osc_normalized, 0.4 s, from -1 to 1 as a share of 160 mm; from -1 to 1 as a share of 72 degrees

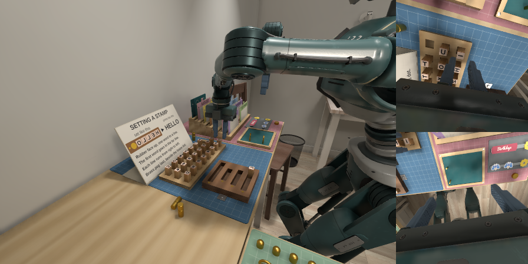R 331 -119 231, 0 0 -100, 0 -100 0, 110. L 468 43 68, -1 0 -100, -100 9 1, 26. Base. Camera 281 717 387, 35 -84 -40, -92 -38 -1

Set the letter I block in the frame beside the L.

[0.000, 0.000, 0.000, 0.000, 0.000, 0.000, -1.00, 0.017, -0.026, -0.021, 0.000, 0.000, 0.000, 0.53, 0.000, 0.000, 0.000]
